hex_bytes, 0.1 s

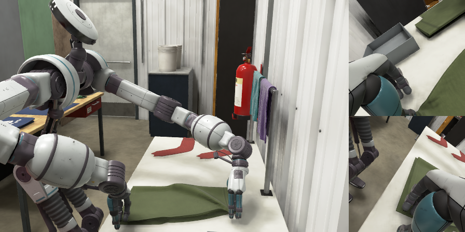R -199 669 1009, 0 100 -4, 14 4 99, 33, tips 21 31 153, 30 84 155, 6 85 155. L 233 673 1081, -2 100 -8, 13 8 99, 33, tips 21 -31 153, 30 -84 155, 6 -85 155. Base. Camera 1502, 0 26 97, 100 0 0

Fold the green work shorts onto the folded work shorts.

7F87D57EA808801800B9B80080080080080080080080080080F7EF7E78057F27CFBD58037F0803800800800800800800800800800
